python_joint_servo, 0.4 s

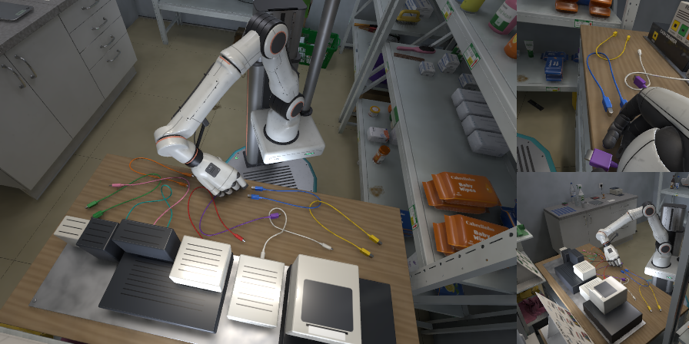R joints 61 19 105 -3 104 -135, 323 -280 0, -29 28 -92, 77 64 -5, 17, tips 24 40 155, 24 94 157, 9 62 105, -14 57 94, -30 55 84. Torso joints 343. Base. Camera 844 -350 810, -54 18 -82, 23 97 5
arm.servo_j([1.068, 0.332, 1.832, -0.049, 1.807, -2.362])
arm.gripper.move(0.017)
arm.move_thumb(0.024, 0.040, 0.155)
arm.move_index(0.024, 0.094, 0.157)
arm.move_middle(0.009, 0.062, 0.105)
arm.move_ring(-0.014, 0.057, 0.094)
arm.move_little(-0.030, 0.055, 0.084)
torso.move(0.343)
base.move(0.000, 0.000, 0.000)

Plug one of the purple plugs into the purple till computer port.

arm.servo_j([1.070, 0.339, 1.833, -0.044, 1.796, -2.363])
arm.gripper.move(0.016)
arm.move_index(0.024, 0.093, 0.157)
arm.move_middle(0.008, 0.062, 0.105)
